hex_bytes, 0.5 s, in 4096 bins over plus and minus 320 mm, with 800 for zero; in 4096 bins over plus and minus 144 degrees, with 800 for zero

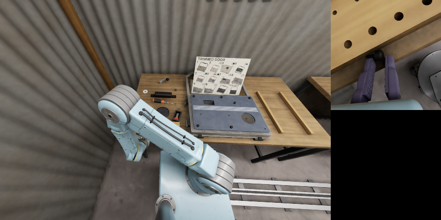R -111 726 274, 24 71 66, 94 0 -34, 18. Base. Head 0 55. Camera 741, 0 82 57, 100 0 0

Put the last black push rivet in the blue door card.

7FF800802800800800FFF800800800800800
